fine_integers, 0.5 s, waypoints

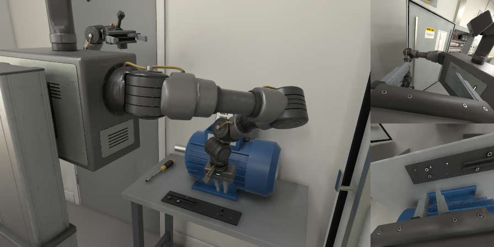R 440 -323 119, 32 -1 -95, -9 99 -5, 19. L 370 61 673, -46 -89 -7, -88 46 -6, 110. Base. Camera -394 -632 701, 81 47 -33, 51 -86 2
44007,-32281,11883,-1426,28134,-446,1929,36974,6057,67309,8453,-14929,8717,11000,0,0,0

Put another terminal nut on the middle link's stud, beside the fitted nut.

43528,-33099,5605,-1206,28061,234,1929,36962,6076,67297,8449,-14926,8717,11000,-2,0,-1
